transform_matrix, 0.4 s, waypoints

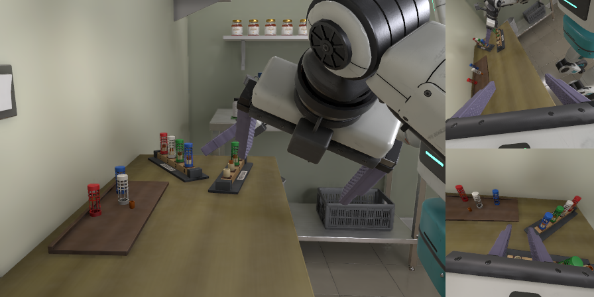R 627 -266 961, 81 1 -59, 1 -100 -1, 42. L 387 258 1059, 17 -76 -62, -93 8 -35, 128. Base. Camera 380 747 1196, 20 -95 -22, -98 -20 0
right matrix: 0.592 0.006 0.806 0.627 0.000 -1.000 0.008 -0.266 0.806 -0.005 -0.592 0.961; gripper: 0.042
left matrix: -0.319 -0.932 0.173 0.387 -0.641 0.077 -0.764 0.258 0.698 -0.354 -0.622 1.059; gripper: 0.128
base: 0.000 0.000 0.000

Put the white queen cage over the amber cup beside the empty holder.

right matrix: 0.556 0.187 0.810 0.733 0.103 -0.982 0.156 -0.139 0.825 -0.003 -0.565 0.973
left matrix: -0.319 -0.932 0.173 0.387 -0.640 0.077 -0.764 0.258 0.699 -0.354 -0.621 1.059
